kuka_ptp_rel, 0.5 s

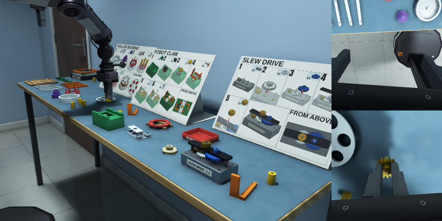R joints 83 -1 -118 53 -63 10 -47, 554 -16 52, 0 -1 -100, 26 -97 1, 13. L joints 9 129 3 125 -76 38 127, 349 376 383, 0 0 -100, 0 -100 0, 110. Torso joints 805. Base. Camera 115 -1288 375, 49 82 -29, 86 -51 0

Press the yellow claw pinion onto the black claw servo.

R: PTP_REL {A1 10.28, A2 19.11, A3 3.71, A4 26.25, A5 -4.37, A6 -2.94, A7 4.33}
R: GRIP(0.5)
L: PTP_REL {A1 -0.16, A2 -0.03, A3 0.00, A4 -0.07, A5 0.07, A6 -0.08, A7 -0.01}
